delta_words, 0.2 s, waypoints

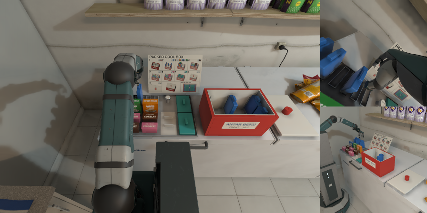R -147 651 824, -2 100 0, 2 0 100, 39, tips 15 10 124, 15 84 125, 6 43 74. Base. Head -90 48. Camera 865, 0 74 67, 100 0 0

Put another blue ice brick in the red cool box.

R left 5 down 22 away 1 tipaway 0 open 1t500500500i500500500m500500499
